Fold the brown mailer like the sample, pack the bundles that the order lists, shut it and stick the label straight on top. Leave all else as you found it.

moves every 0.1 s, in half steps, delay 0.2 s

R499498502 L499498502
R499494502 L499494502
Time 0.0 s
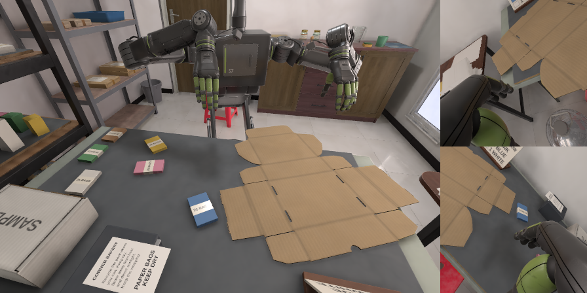C537 R495565403501600500507500400096t515488623i521606624m504606625r487607622l472604602e421541445 L602577420500600500493500600096t515512623i521394624m504394625r487393622l472396602e650566488

R497484501e500486500 L499484502e500486500
R497470501e499472502 L499470502e500472500
R499458502e500462500 L497458501e501464498
R499454504e503460499 L497454501e498462495
R499450502e501456498 L499448502e498458495
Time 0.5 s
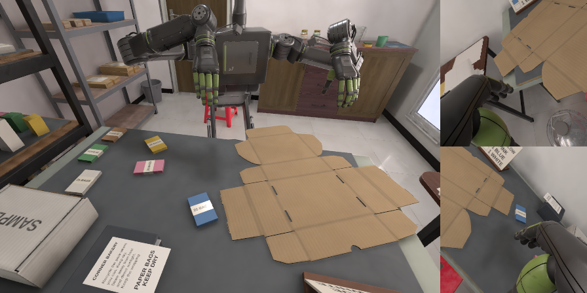C537 R495560403501600500507500400096t515488623i521606624m504606625r487607622l472604602e421536445 L602571420500600501493499600096t515512623i521394624m504394625r487393622l472396602e650562488

R499454502e500456500 L499452502e500456500
R499456502e500458500 L499454504e500456500
R499458504e500460500 L499458504e501458503
R499456504e500458500 L499456502e500458500
R499458502e500460500 L499458502e500460500
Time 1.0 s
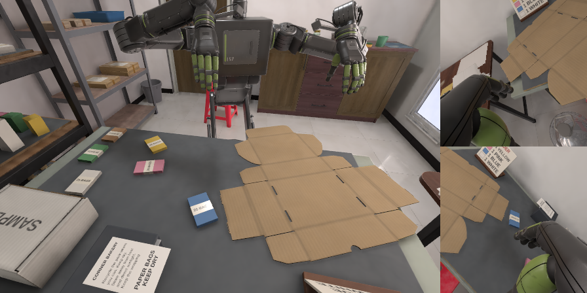C537 R495547403501600500507500400096t515488623i521606624m504606625r487607622l472604602e422524445 L602559420500600501493499600096t515512623i521394624m504394625r487393622l472396602e650550487

R497458501e500460500 L497458501e500462500
R497458501e500460500 L497458501e500460500
R499458502e500458500 L499458502e499458502
R499456502e500456500 L499456502e501456503
R499454502e500456500 L499452502e500454500
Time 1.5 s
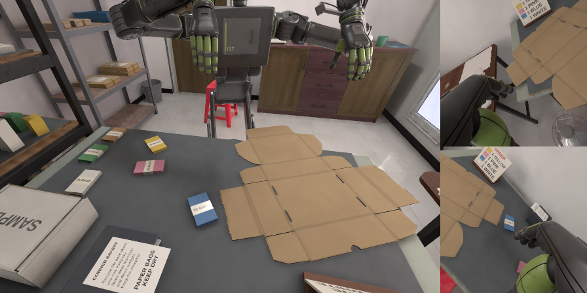C537 R495536403501600500507500400096t515488623i521606624m504606625r487607622l472604602e422513445 L602548420500600501493499600096t515512623i521394624m504394625r487393622l472396602e650539487

R499458502e499458502 L499456502e500458500
R499470504e497466501 L499468504e500464504
R497482503e497480501 L497484503e501476507
L497494501e501490503
hold
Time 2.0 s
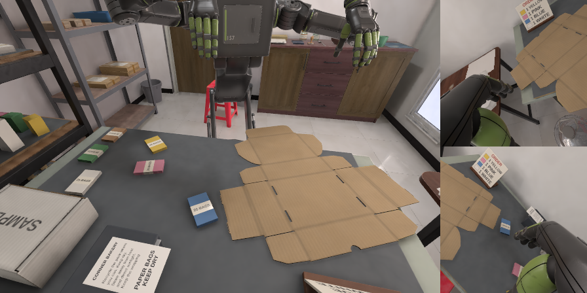C537 R495528403501600500507500400096t515488623i521606624m504606625r487607622l472604602e421503445 L602539420500600500493500600096t515512623i521394624m504394625r487393622l472396602e650529488

hold
hold
hold
Lt507496501i500497499m500499500
Lt537473501i501491496m500491499r500496499
R499498502 Lt557443487i503475486m500478495r498487495l497496497
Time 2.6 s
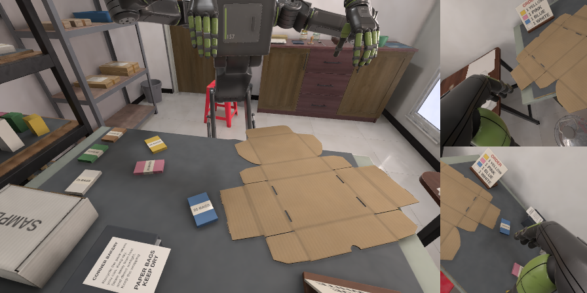C537 R495528403501600500507500400096t515488623i521606624m504606625r487607622l472604602e421503445 L602539420500600501493499600096t515512623i521394624m504394625r487393622l472396602e650529488

Lt549419467i505470479m500462483r496472485l494491493
Lt509414453i505473478m500465479r496470480l490484486
Lt485440464l491484485
Li501492491m500491491r498490491l494490489
Lt487488493r499495495l497495494
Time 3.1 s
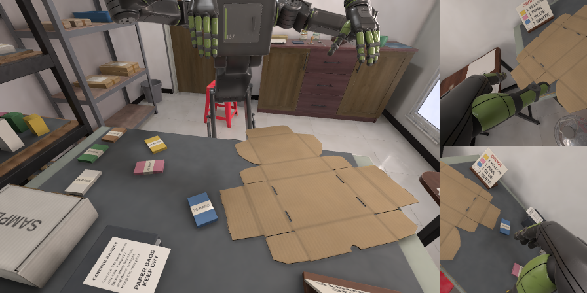C537 R495528403501600500507500400096t515488623i521606624m504606625r487607622l472604602e421503445 L602539420500600501493499600044t574416587i526363604m504352607r484362604l465385595e650529488

Lt493495498l498497496
Rt507504501i500503499m500501500
Rt537527501i501509496m500509499r500504499
Rt558557487i503525486m500522495r499513495l497504497 Ll500498497
Rt549581466i505530479m500538483r497528485l494509493 Lt501500500
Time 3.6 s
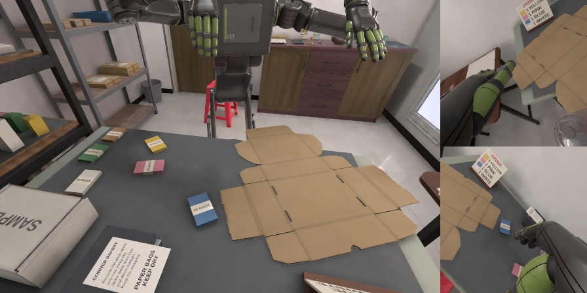C537 R495528403501600500507500400096t520491624i521607624m504607625r487607622l472604602e421503445 L602539420500600501493499600028t556396574i526360602m504347602r482355597l460379588e650529488

Rt509586453i504527478m500535479r496530480l490516486 Lt501500500
Rt485560464r496521484l491516485
Rm501508492r498510490l494510489 Lt498499500
Rt487512492i501505494m501503497r499505495l497505494 Lt499500500
Rt493505497i501504496l498503496
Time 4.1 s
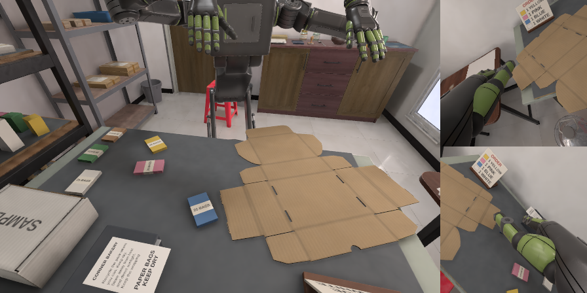C537 R495528403501600500507500400033t566597578i526639602m504651604r483642601l462619590e421503445 L602539420500600501493499600028t557396574i526360601m504347602r482355597l461379588e650529488

Rm500501499l499503497
R500500504501500496500t498501501i501503496
R506504507505500493500i500503496l500502497
R511510511511498489500i500501499
R517514516516498483500t501500500l500500499e494504504
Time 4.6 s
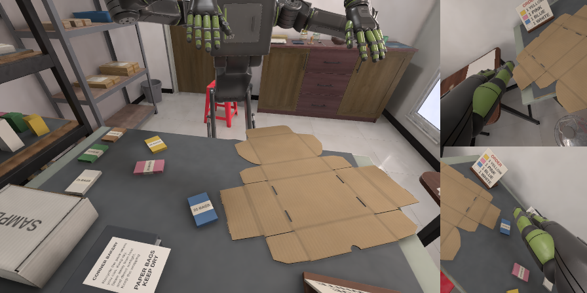C537 R496528403503600501507501400029t556604574i527643597m505653602r482645597l460622586e421504445 L602539420500600501493499600028t556396574i526360601m504347602r482355597l461379588e650529488

R522516520520500478500t499500500e491506505
R527514524523500475500t501500500i500501499e495512502
R532514528527500470500t497501500e492518503
R537512532534502464500t495502500e491516505
R540504534538506459500t496501500e489520506
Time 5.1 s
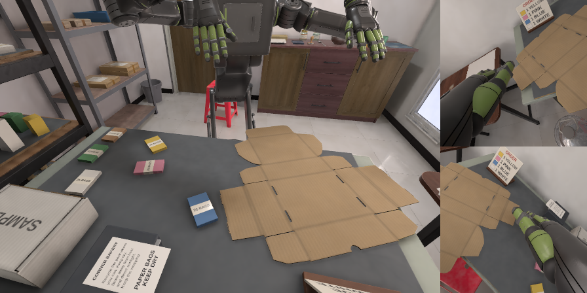C537 R502532408520596518510516402030t557603574i527645596m505654602r482645597l460623585e420507446 L602539420500600501493499600028t556396574i526360601m504347602r482355597l461379588e650529489

R542496534542508454500t499500500e488520508
R542486534546510450500t503499500e487522510
R542474530551514447500e487526510
R539458522555520444500e487524510
R535446510560524442500e487524512
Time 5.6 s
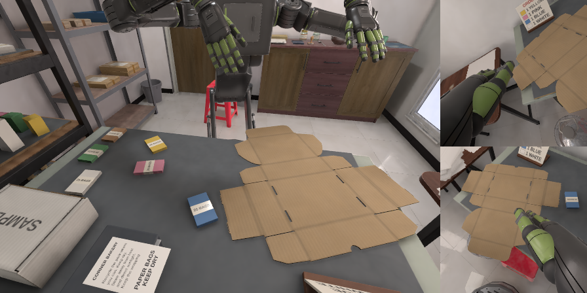C537 R515530418557567548517548414030t555604574i527645595m505654602r482645597l460623585e417512448 L602539420500600501493499600028t556396574i526360601m504347602r482355597l461379588e650529488

R525438497565526440500t501500500e486524514
R513428477568530437500e485526516
R499426459572536438500t499500500e482526519
R482424437577540438500t497501500e484524517
R463430416582540436500t496501500e484524519
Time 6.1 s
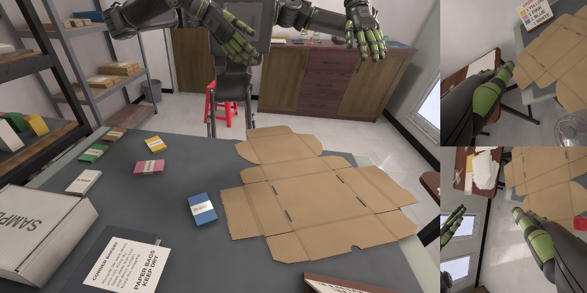C537 R523512416588494548535576445031t557603574i527645595m505654602r482645597l460623585e413519452 L602539420500600501493499600028t556396574i526360601m504347602r482355597l461379587e650529489

R443442400584542437500t499500500e485528520
R425466386585544439500e485524520
R407488377587546438500e485522522 Ll499498497
R389512374589548439500e484522524
R378538380589548441500e483520526
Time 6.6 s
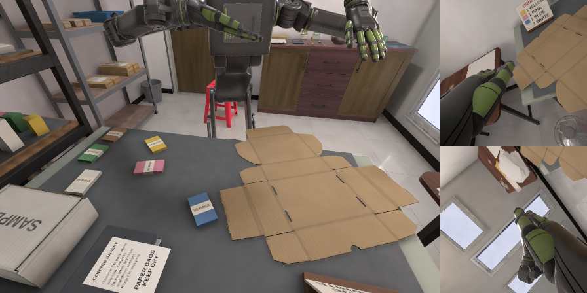C537 R509496387571432482567573486030t555604574i527645595m505654602r482645597l460623585e408525458 L602539420500600501493499600028t556396574i526360601m504347602r482355597l461379587e650529488

R368566389589548441500e487520523
R364588404588546443500e487516523
R355602420589548439500
R349604441589552434500
R344604463589554430500e483498526
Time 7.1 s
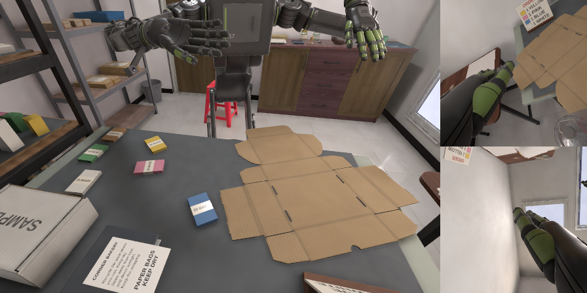C537 R472514354511456411594533495030t555604574i527645595m505654602r482645597l460623585e404529464 L602539420500600501493499600028t556396574i526360601m504347602r482355597l460379587e650529488

R353602490584556426500e483496526
R369600514580556424500e484494524
R390592533573554426500
R410578546566552432500 Li500497496
R429564553560550436500
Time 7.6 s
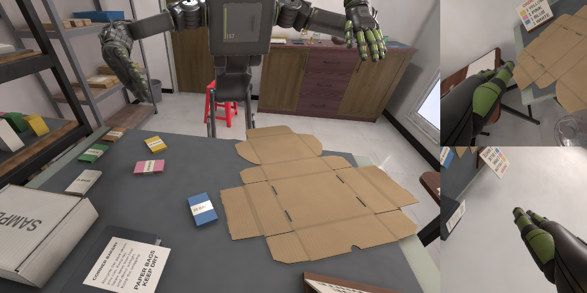C537 R432545350462542418587487453030t555604574i527645595m505654602r482645597l460623585e400528471 L602539420500600501493499600028t556396574i526360601m504347602r482355597l460379587e650529488

R447552556554548442500 L501498503
R462542558546544450500
R471532557542540454500
R479522552536534458500
R486516546531530465500
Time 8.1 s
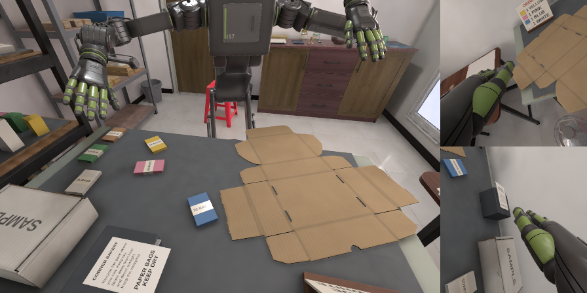C537 R416563366474591468547483413030t555604574i527645595m505654602r482645597l460623585e397526476 L602539420500600501493499600028t556396574i526360601m504347602r482355597l460379587e650529488

R491512539526526472500
R495506533522520479500
R497502525517514485500
R498498516511510489500
R500498511505506493500
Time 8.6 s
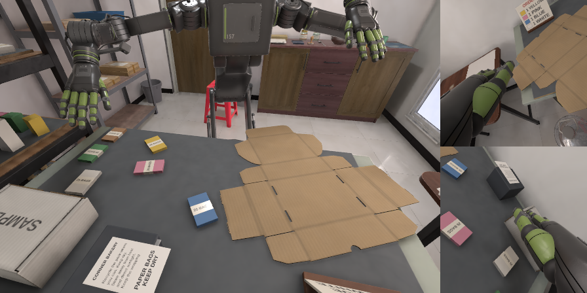C537 R414567378496600496521497402030t555604574i527645595m505654602r482645597l460623585e396524478 L602539420500600501493499600028t556396574i526360601m504347602r482355597l460379587e650529488

hold
hold
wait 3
R501494503
hold
Ll500498497
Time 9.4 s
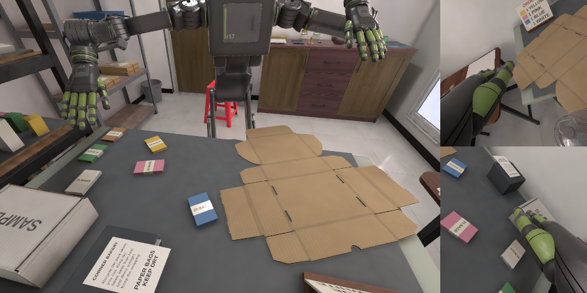C537 R414567380500600500517500402030t555604574i527645595m505654602r482645597l460623585e396524478 L602539420500600501493499600028t556396574i526360601m504347602r482355597l460378587e650529488

hold
hold
R492520499
R483546495
R471574491
R464590488
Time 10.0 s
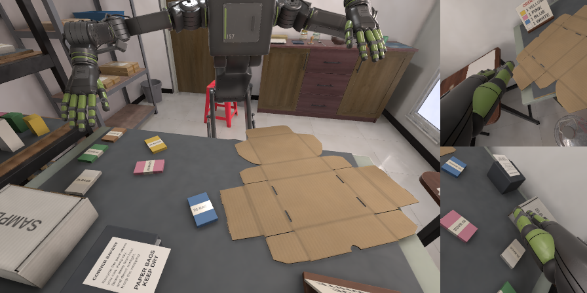C537 R412572379500600500517500402030t555604574i527645595m505654602r482645597l460623585e396526478 L602539420500600501493499600028t556396574i526360601m504347602r482355597l460378587e650529488

R462598487
R461594489
R469574492
R479550494
R491522496
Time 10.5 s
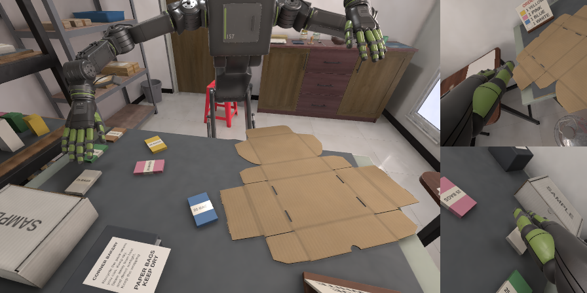C537 R403596376501600500518500402030t555604574i527645595m505654602r482645597l460623585e400535474 L602539420500600501493499600028t556396574i526359601m504347602r482355597l460378587e650529488

hold
hold
hold
R505510504
R507522505
R507528503
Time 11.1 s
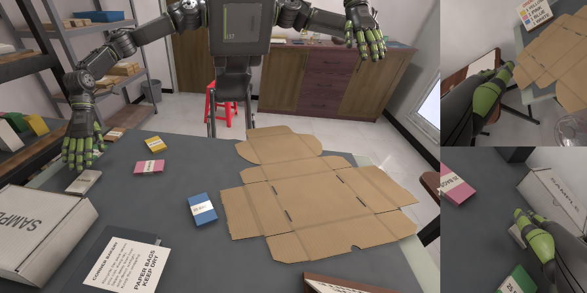C537 R401600375500600500518500402030t555604574i527645595m505654602r482645597l460623585e401537473 L602539420500600501493499600028t556396574i526359601m504347602r482355597l460378587e650529489

R503526503
R504520501
R502512501
R501504503
hold
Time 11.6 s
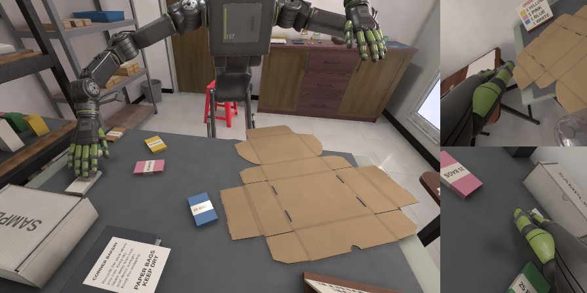C537 R403607376501600500518500402030t555604574i527645595m505654602r482645597l460623585e403539472 L602539420500600501493499600028t556396574i526359601m504347602r482355597l460378587e650529488

hold
Rm500499501
R499500502
R499504502
R501508503
R501506503m499498502
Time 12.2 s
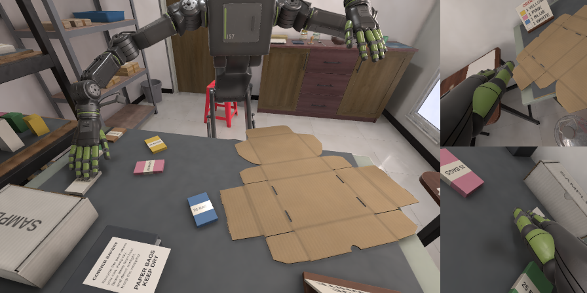C537 R402608376501600500518500402031t555604574i527645595m505654601r482645597l460623585e403540472 L602539420500600501493499600028t556396574i526359601m504347602r482355597l460378587e650529488

hold
Rm499497504
R502502501
hold
R501504503m499496505
R503506503504502501500 Ll500499498
R513506512504508501500
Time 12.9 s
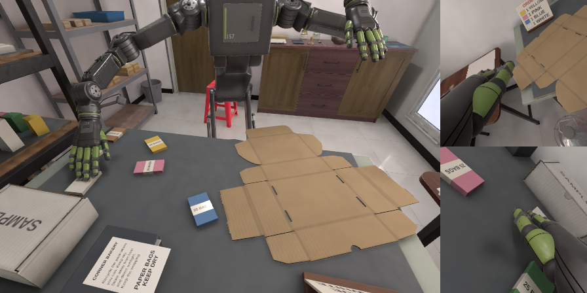C537 R402608376501600498518498402031t555604574i527645595m505655600r482645597l460623585e403540472 L602539420500600501493499600028t556396574i526359600m504347602r482355597l460378586e650529488

R524504525504514500500 Ll499498497
R539504537504522500500m500495506 Ll499498497
R552504549504528500500m501494507
R558504554505532498500m502493508
R556504553505532498500
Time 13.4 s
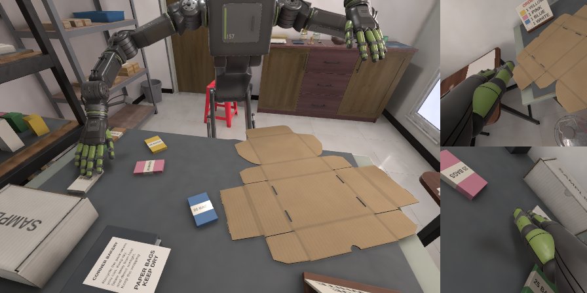C537 R408609380500600498505498400032t555604574i527645595m502656599r482645597l460623585e398537479 L602539420500600501493499600028t556396574i526359600m504347602r482355597l460379587e650529488

R556506553504532500500m502492509
R557506551504532500500m502492509
R554506552505532498500m503491509
R553506551505530498500m503491510
R544506541505524498500m502490510
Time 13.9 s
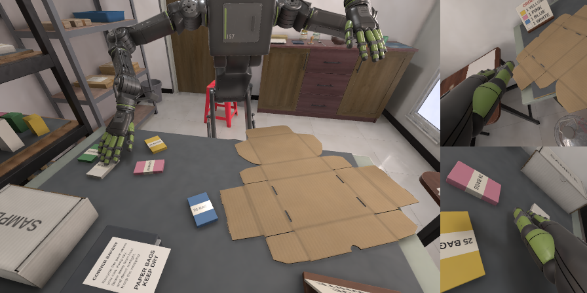C537 R422608393499600498475498403032t555604574i527645595m503656599r482645597l460623585e396537484 L602539420500600501493499600028t556396574i526359600m504347602r482355597l460379587e650529488

R533506531505516498500m501490510
R518506520505510498500m500490511
hold
Rm499490510
Rm498489511
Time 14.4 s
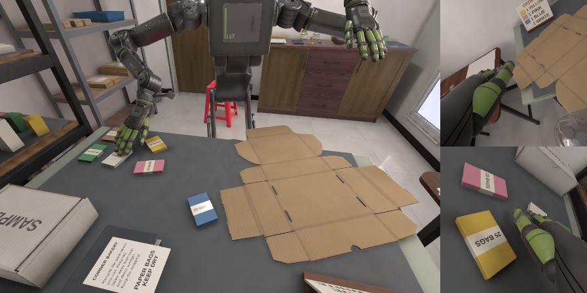C537 R430608400499600497459497409031t555604574i527645595m506655600r482645597l460623585e397539484 L602539420500600501493499600028t556396574i526359600m504347602r482355597l460379587e650529488

R502504505m498489511
R502484505m498489511
R504462501505498498500m498489511
R517450483501490498500m499491509e499482487
R535450462496482499500m500501499
R551472447492472499500m500508493 Li501497497
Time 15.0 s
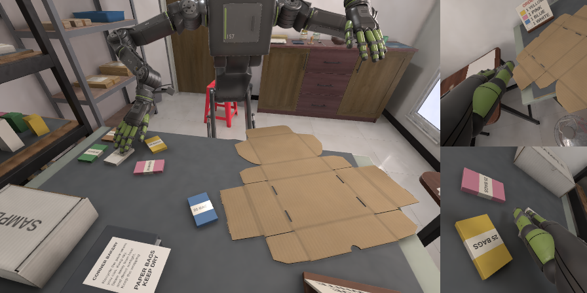C537 R431602398500600498462498407026t555604574i527645595m504644611r482645597l460623585e396536483 L602539420500600501493499600028t556396574i526359600m504347602r482355597l460379587e650529488

R562498437489466500500m500509491
R566512432487464499500m500506494 Li501497496
R566512432487464499500
R565510434486466498500 Li500500499
R565510434486466498500 Li500501501
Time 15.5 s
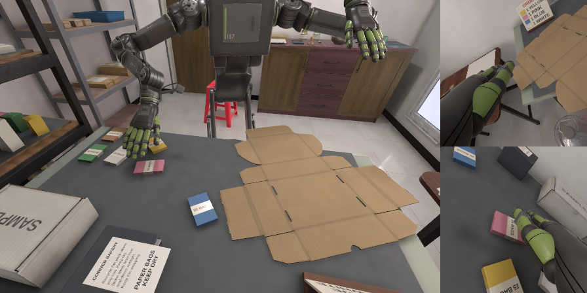C537 R447601381502600490491491401030t555604574i527645595m504653602r482645597l460623585e404543473 L602539420500600501493499600030t556396574i527356596m504347602r482355597l460378587e650529488

R564512433485464500500
R564510431485464500500
R564510431487464499500
R564510433487466499500
R558510437487468499500
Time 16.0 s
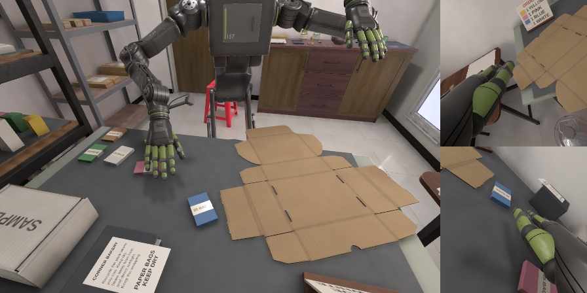C537 R465604362508598481524479405030t555604574i527645595m504653602r482645597l460623585e417548459 L602539420500600501493499600030t556396574i527357597m504347602r482355597l460378587e650529488

R554510440487468499500
R545506447487474499500 Ll500498497
R534504460489482500500
R519504480496488500500e538502481
R507500494
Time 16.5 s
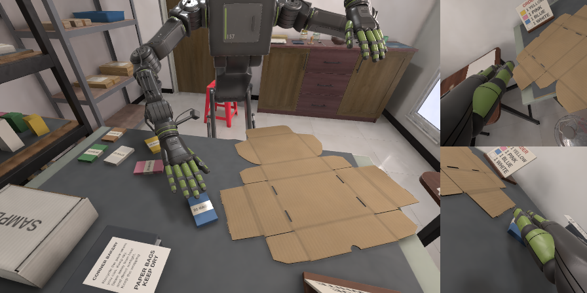C537 R479607347514596474547471417030t555604574i527645595m504653602r482645597l460623585e433548446 L602539420500600501493499600030t556396574i527357597m504347602r482355597l460378587e650529489

hold
hold
hold
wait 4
R500512506
R501526509
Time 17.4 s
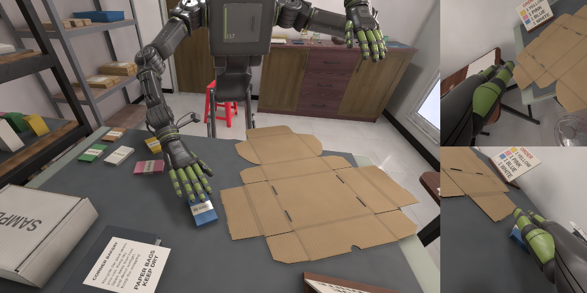C537 R480608346515596474549470418030t555604574i527645595m504653602r482645597l460623585e435547445 L602539420500600501493499600030t556396574i527357597m504347602r482355597l461378587e650529489

R501534507
R500532504
R499524504
R499514502
R499508502m500499501
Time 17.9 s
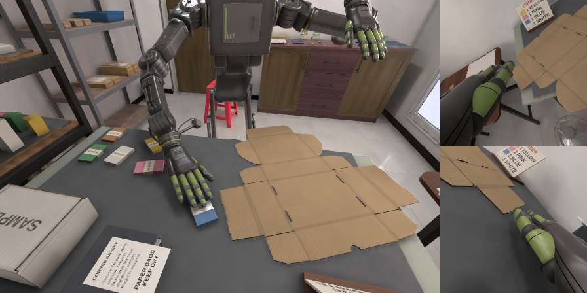C537 R481615347515595474549470418031t555604574i527645595m504654601r482645597l460623585e438552446 L602539420500600501493499600030t556396574i527357597m504347602r482355597l461378587e650529489

hold
Ri500498502
Rm500497504r500499501
Ri500499501m500496504
R499504504i500498502r500498502
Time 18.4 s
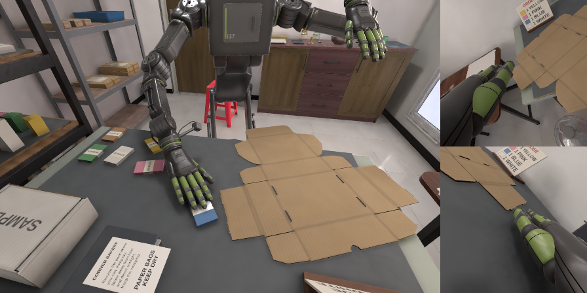C537 R481616347515595473549469419031t555604574i527645595m504656599r482646596l460623585e439553446 L602539420500600501493499600030t556396574i527357597m504347602r482355597l461378587e650529489

R497506503501502503500m500496504
R493504506503508503500i500497502
R492504514504514501500i500497503
R491506518504518500500m500496505
R492508520504520500500i499499502m499496505r499498502
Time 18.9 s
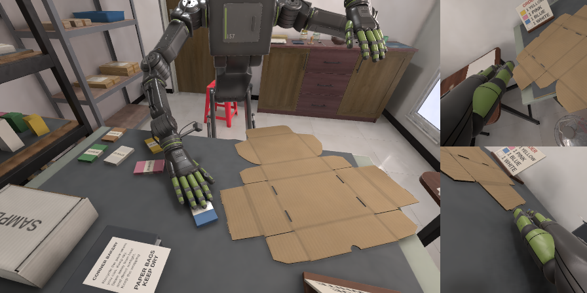C537 R481616347514595472546469417030t555604574i527644595m505655600r483645597l460623585e436551447 L602539420500600501493499600030t556396574i527357597m504347602r482355597l461378587e650529489

R490506520504520500500i499498502
R488506519504524500500i499497503m498495506
R484508519504532501500m498494507r500498503
R482508519504538501500i499497504r500498503e510546530
R478508517504542501500e514538525
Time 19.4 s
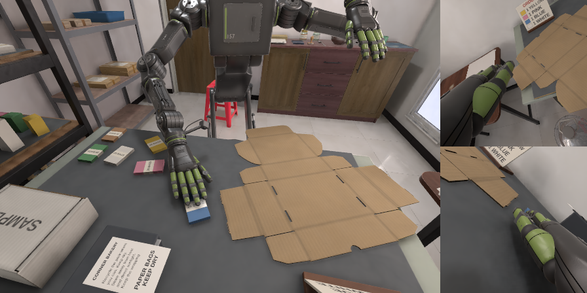C537 R479616351509595470530469410030t555604574i527643596m506655600r482645597l460623585e433558453 L602539420500600501493499600030t556396574i527357597m504347602r482355597l460378587e650529489

R477508514504542500500i498497504m497494507
R478508513504542500500m496494507r499499501
R480510511504542500500i498498503 Ll500499498
R478510511504542500500
R477510508506542500500i498498502m495494506
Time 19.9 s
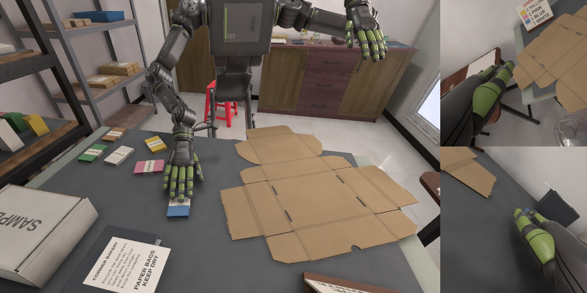C537 R476615354499595468498468405030t555604574i527643597m506654601r483645598l460623585e438567458 L602539420500600501493499600030t556396574i527357597m504347602r482355597l460378586e650529488

R476508506506542500500i498499501 Ll499498497
R477510504505542498500r499498501
R476510501505542498500i498498502
R474508500505542498500m495493507
R473510498505542498500r500497503
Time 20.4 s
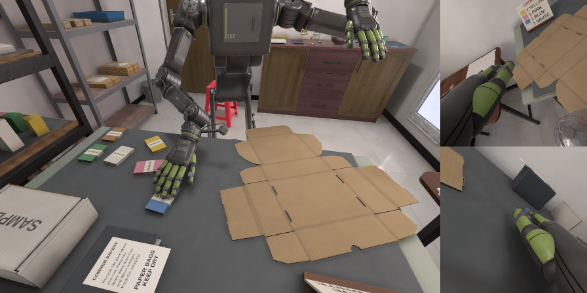C537 R472616354488595470466468412030t555604574i527644597m506654601r482645597l460623585e448570457 L602539420500600501493499600030t556396574i527357597m504347602r482355597l460379588e650529488

R473510498505540498500
R475510498506534496500m494493507
R480510501506524496500i497498502
hold
R487510506r499498503
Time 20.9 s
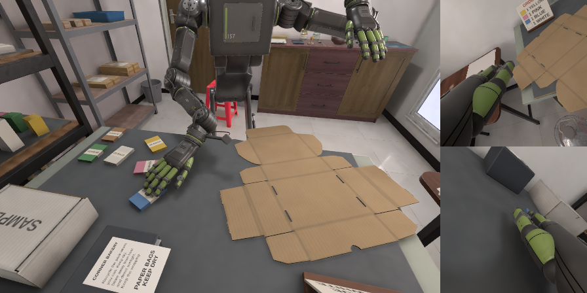C537 R468615353479595475443467425029t555604574i527643597m505654601r483644598l460623585e457568452 L603539420500600501493499600030t556396574i527357597m504347602r482355597l460379588e650529488

Rm494493507
Ri498498502
R487500506m493493507r499499501 L497502503
R489478506r500500501e487492495 L495516507498502499500
R503456514505500493500i499498502e477494499 L493532512498504499500
R532442532504488495500i501501499r501501499 L490546520496504499500
